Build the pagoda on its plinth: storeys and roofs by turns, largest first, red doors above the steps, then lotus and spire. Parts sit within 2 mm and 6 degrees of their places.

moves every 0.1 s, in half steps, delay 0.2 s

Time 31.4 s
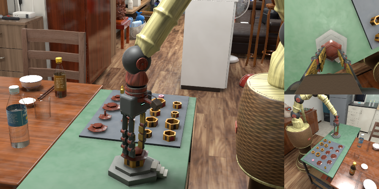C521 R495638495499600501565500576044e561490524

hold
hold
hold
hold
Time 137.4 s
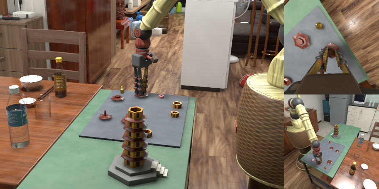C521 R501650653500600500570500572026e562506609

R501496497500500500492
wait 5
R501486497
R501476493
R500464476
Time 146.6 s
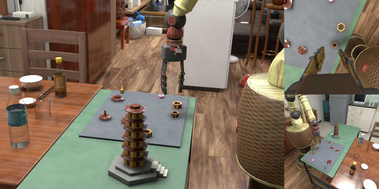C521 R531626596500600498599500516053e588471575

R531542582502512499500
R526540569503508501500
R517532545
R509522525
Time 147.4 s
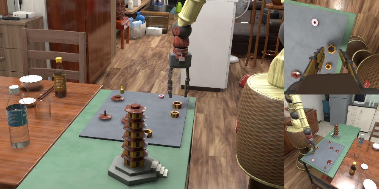C521 R541641622500600499600500502053e584481592

hold
hold
hold
R501498497
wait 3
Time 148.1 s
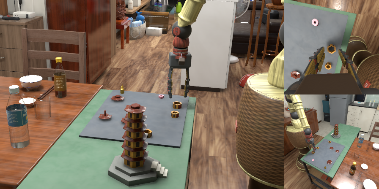C521 R541641622500600500600500502053e584481592

R501508497
R501522497
R503536497
R502540499503500501476
R502532499
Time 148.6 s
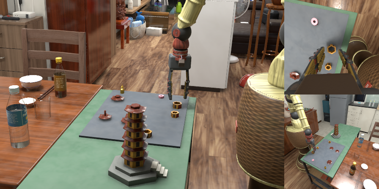C521 R541643622500600500600500502053e582482593

R501520497
R503508497
hold
hold
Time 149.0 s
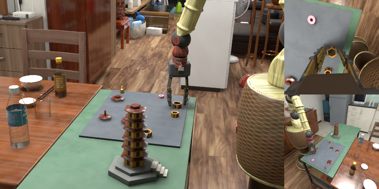C521 R540651622499600501600501503052e579487595

hold
hold
R502498499500500500492
hold
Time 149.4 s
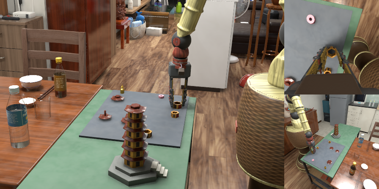C521 R541651621499600501600501502037e579488595

hold
R501486497
R499474494
R492460477500498500500
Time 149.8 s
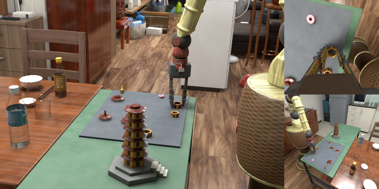C521 R541651622499600501600501502036e579488596

R486454454500496500500
R474446431500492500500
R471446414499488498500
R469446409497484499500
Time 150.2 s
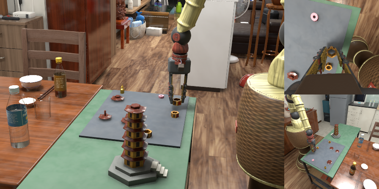C521 R539644617499600501600501504036e581482590

R468448407498480501500
R466448406498478501500
R467450405497478499500
R467452405496480500500
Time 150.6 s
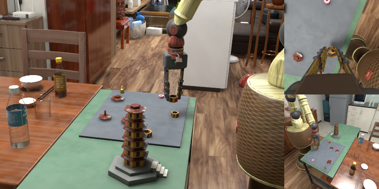C521 R532634598499600502599500515036e583475577

R466452406496480502500
R466450408498480501500
R468450407497478499500
R466450406497478499500
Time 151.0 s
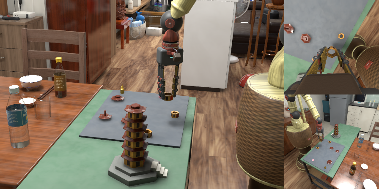C521 R525624578499600501595500530036e586470565

R466452406496480500500
R466452408496480502500
R468452407498478501500
R466450408498478501500
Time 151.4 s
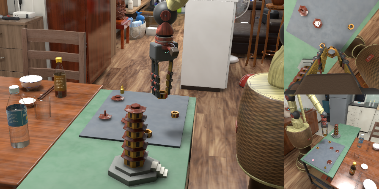C521 R518614558499600501590500544036e589467556

R466450406497480499500
R466452408497480499500
R466452408497478499500
R466452406498478501500
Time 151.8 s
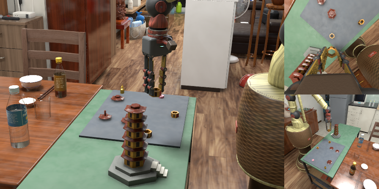C521 R511604537499600501582500557036e589465549

R465452404498480501500
R465458404498482501500
R466464406498482501500
R470476415498488501500
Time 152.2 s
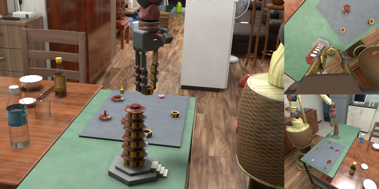C521 R503594517499600501572500569036e587465541

R475490428497494499500
R485506454
R493514479
R502510495
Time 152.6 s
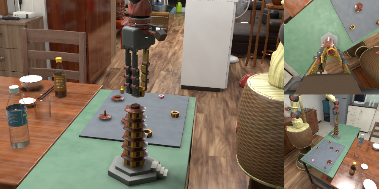C521 R496590498500600501566499575036e582469533

hold
R503496501499500503500
hold
hold
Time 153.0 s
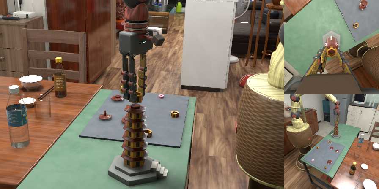C521 R495592495500600500566500575036e580470532

hold
hold
R503494503
R504494505
hold
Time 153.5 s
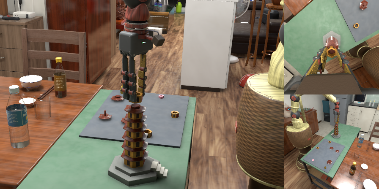C521 R495592495499600500566501575036e580470532

hold
hold
R503508501
R503518501
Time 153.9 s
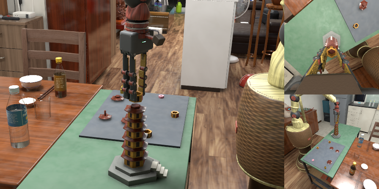C521 R495592496499600500566501575036e580470532

R503520501
R501512502
R502508504
R503506503
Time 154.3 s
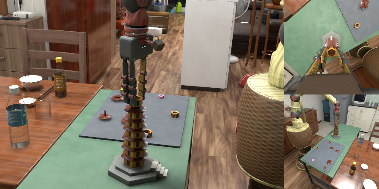C521 R495596496499600500566501575036e579471531

R503504503
R503500501500500500510
R503498501
hold
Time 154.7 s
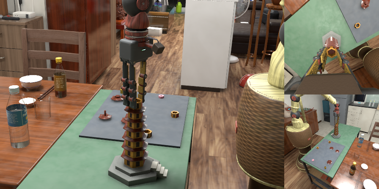C521 R495598496499600500566501575036e578472531

hold
hold
hold
hold
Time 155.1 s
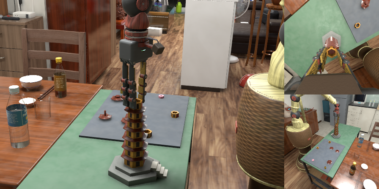C521 R495598496499600500566501575041e578472531

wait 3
R503484503
R502472506
R501464522
R497464543500500500492
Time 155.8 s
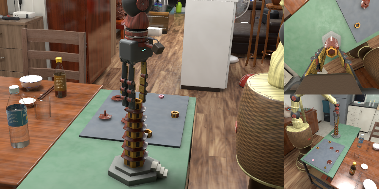C521 R495597496499600500566501575046e578472531

R491472574
R488484597
R488500608
R486510609500502500500
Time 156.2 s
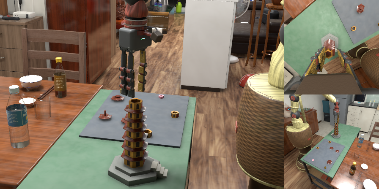C521 R494591504499600500566501575045e581469536

R487518606
R487522606
R487528606503502501500
R487530606
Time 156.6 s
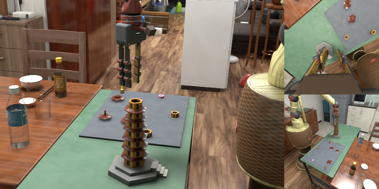C521 R490593527499600499566501575038e579468545

R488534603
R488534603502502499500
R488534603
R486536602
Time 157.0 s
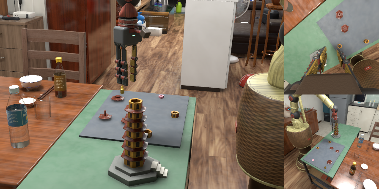C521 R487600549499600499567501574038e575471553

R486536602501502502500
R488538603
R488536603
R487538601503502501500
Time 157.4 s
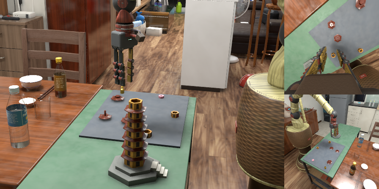C521 R484608571500600499568501573038e569476563

R487538601
R487538601
R487536601
R486536602501502502500
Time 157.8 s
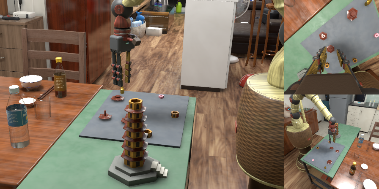C521 R481617593500600499569500572038e562484574

R486538602
R487540600503502501500
R488542599
R487542595
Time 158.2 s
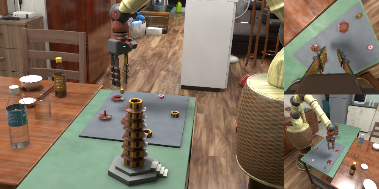C521 R477625615500600499570501572038e557493586

R487542586
R490542572
R495534548
R497522523
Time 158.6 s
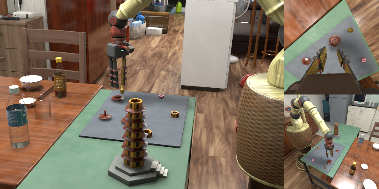C521 R474635635501600499570500571038e552505597

R499508507
hold
hold
R503498497500502500500
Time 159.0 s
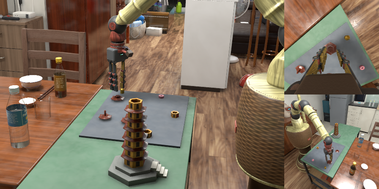C521 R473641642500600500570500571038e550511602

R501498497
hold
R501496497
R500504491
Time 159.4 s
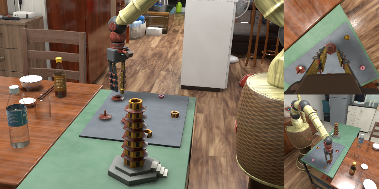C521 R473641642500600500571500571038e550511602

R500514485
R501528487501500502500
R499534494
R501530497501502502500
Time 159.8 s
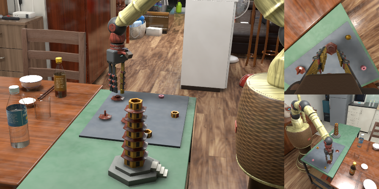C521 R473643641500600500571500571038e550512601

R502518499
R504506498
hold
hold
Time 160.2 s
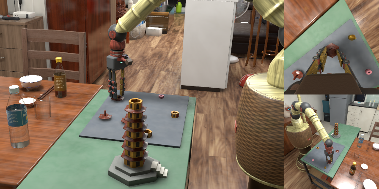C521 R473650640499600500571500570038e548516602

R502496499500500500476
hold
hold
R501496497
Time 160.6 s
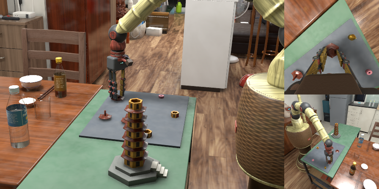C521 R473650640499600500571500570038e548516602

hold
hold
hold
hold
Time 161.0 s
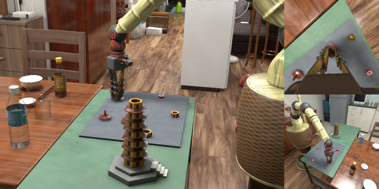C521 R473650640499600500571500570022e548516602

R502496499502500499492
hold
R501496497
hold
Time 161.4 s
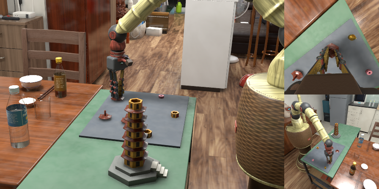C521 R473650640500600501571500570022e548516602

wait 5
R502496495
hold
hold
hold
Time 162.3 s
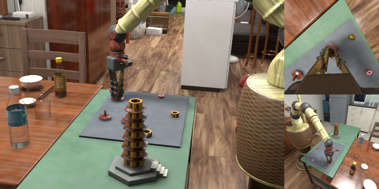C521 R473650640500600501571500570021e548516601

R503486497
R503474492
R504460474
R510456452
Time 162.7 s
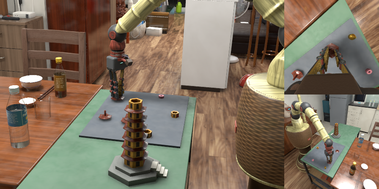C521 R473649640500600501571500570021e548516601

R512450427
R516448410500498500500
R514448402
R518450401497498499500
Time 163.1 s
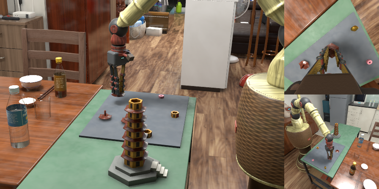C521 R475640628499600501571500570022e551506595

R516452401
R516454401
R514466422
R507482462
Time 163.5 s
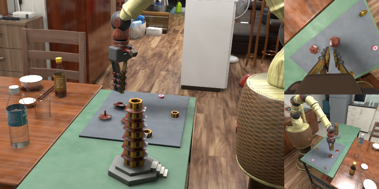C521 R478630607499600501570500571014e556494583

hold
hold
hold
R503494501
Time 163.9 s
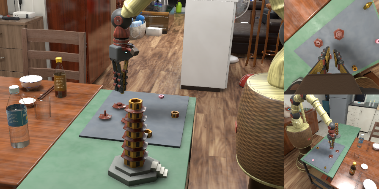C521 R479627600499600501570500571014e558490578

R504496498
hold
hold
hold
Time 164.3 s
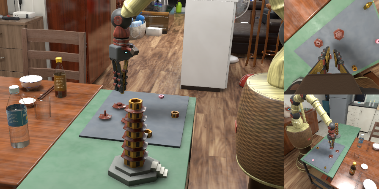C521 R479627600499600500570500571014e558490578

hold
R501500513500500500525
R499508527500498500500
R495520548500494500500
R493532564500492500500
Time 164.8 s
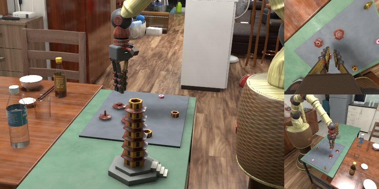C521 R479627600499600500570500571014e558490578

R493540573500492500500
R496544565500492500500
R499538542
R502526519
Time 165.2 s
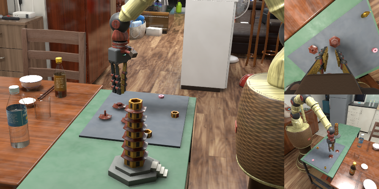C521 R477632611500600500567500574027e554497585

R502512504
hold
hold
R501496497500500500500
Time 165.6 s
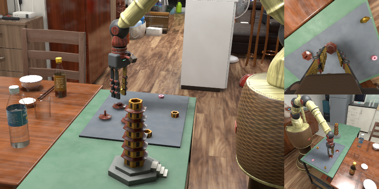C521 R477641619500600500565500576039e552503589

hold
hold
hold
R500506496
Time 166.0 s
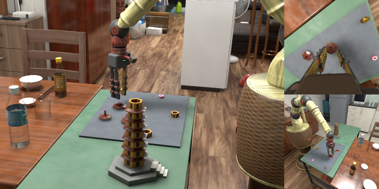C521 R476641619500600500565500576039e552503589

R499518494
R501532493
R503536497501500502500
R502530499
R502518499
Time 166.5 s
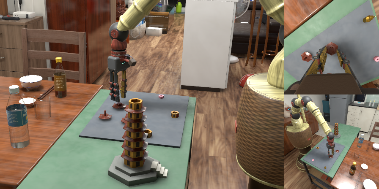C521 R476643618500600500565500576039e550505589

R502506499
hold
hold
R502496499500500500476
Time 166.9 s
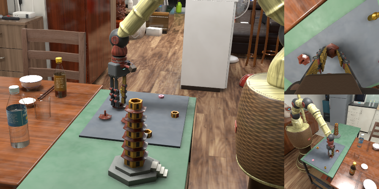C521 R476650618499600500565500576039e549508590

hold
hold
hold
hold
hold
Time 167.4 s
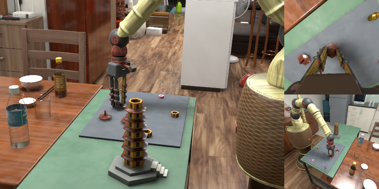C521 R476650618499600500565500576035e549508590

hold
hold
R502496499501500502492
hold
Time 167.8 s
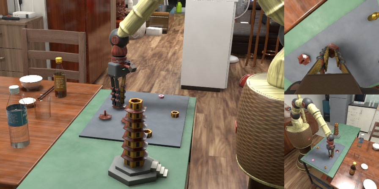C521 R476650618499600500565500576022e549508590

hold
hold
hold
hold
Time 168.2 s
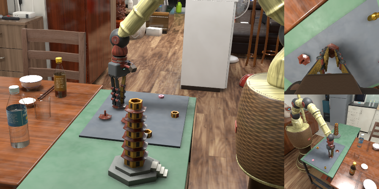C521 R476650618499600501565500576022e549508590

hold
R502484499
R503470497
R505454482
R509446461
R511440436
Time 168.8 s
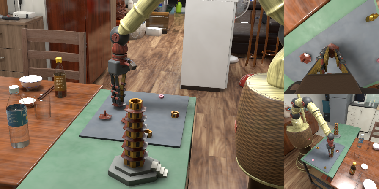C521 R476646617499600501565500576021e550506589

R515438415499500498500
R515440404
R516444401
R518448401
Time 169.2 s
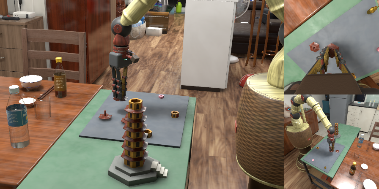C521 R478634603498600501565500576021e555496581

R519448402
R518448401
R518448401
R518450401
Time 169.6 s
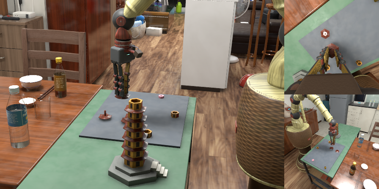C521 R482623582498600501565500576021e561486569

R518450401
R516450401
R516448401
R517448403
